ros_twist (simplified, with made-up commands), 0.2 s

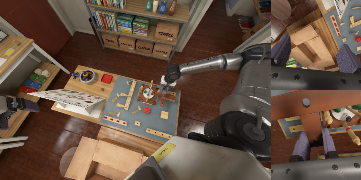R 303 -373 207, -11 8 -99, 77 64 -3, 27. L 475 287 502, 0 0 -100, 0 -100 0, 94. Base. Head -35 68. Camera 207 -33 834, 31 -22 -93, -57 -82 0

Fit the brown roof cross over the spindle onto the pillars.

right_twist: {linear: {x: 0.177, y: 0.069, z: 0.132}, angular: {x: -0.12, y: -0.17, z: 0.00}}
right_gripper: {position: 0.000}
left_twist: {linear: {x: 0.000, y: 0.000, z: 0.000}, angular: {x: 0.00, y: 0.00, z: 0.00}}
left_gripper: {position: 0.094}
cmd_vel: {linear: {x: 0.000, y: 0.000}, angular: {z: 0.00}}
head: {pan: 0.00, tilt: 0.00}
